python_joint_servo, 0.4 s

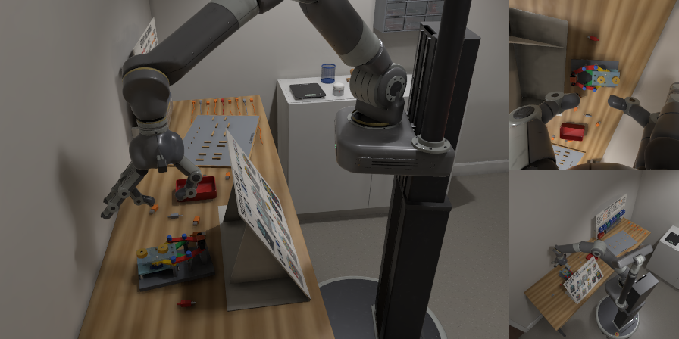R joints -39 37 -1 83 -18 70 -6, 551 386 1082, 0 0 -100, 92 40 0, 45, tips 0 -35 158, 30 125 157, 0 33 160, -30 122 159. Torso joints 850. Base. Camera 222 1142 1611, 14 -86 -50, -99 -14 -4
arm.servo_j([-0.677, 0.643, -0.020, 1.452, -0.321, 1.226, -0.097])
arm.gripper.move(0.045)
arm.move_thumb(0.000, -0.035, 0.158)
arm.move_index(0.030, 0.125, 0.157)
arm.move_middle(0.000, 0.033, 0.160)
arm.move_ring(-0.030, 0.122, 0.159)
torso.move(0.850)
base.move(0.000, 0.000, 0.000)

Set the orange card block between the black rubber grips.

finish()
